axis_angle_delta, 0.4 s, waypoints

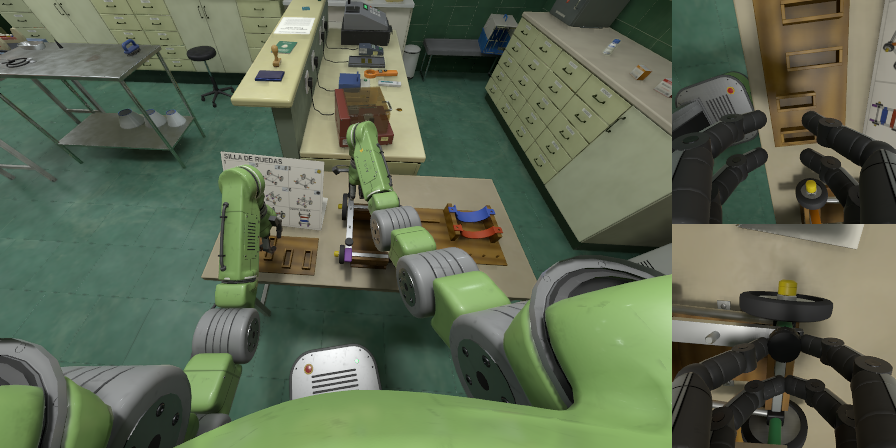R 668 -167 146, 0 0 -100, 100 -10 0, 21, tips 17 -17 146, 18 19 146, -18 5 141, -18 -5 141. L 480 146 187, 0 0 -100, 94 -34 0, 29, tips 19 22 147, 18 -23 147, -18 -22 146, -18 23 147. Base. Head -8 56. Camera 106 -10 804, 55 -8 -83, -14 -99 0

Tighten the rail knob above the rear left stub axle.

right position: 0.0 0.0 0.1; rotation: 0.01 0.04 -1.00 0.6; gripper: 2.6; thumb: 0.0 -0.4 0.0; index: 0.0 0.3 0.1; middle: 0.0 0.2 0.1; ring: 0.0 -0.2 0.1
left position: 0.0 0.0 0.0; gripper: 2.9; thumb: 0.0 0.0 0.0; index: 0.0 0.0 0.0; middle: 0.0 0.0 0.0; ring: 0.0 0.0 0.0
base: 0.0 0.0 0.0
head: 0.1 0.0
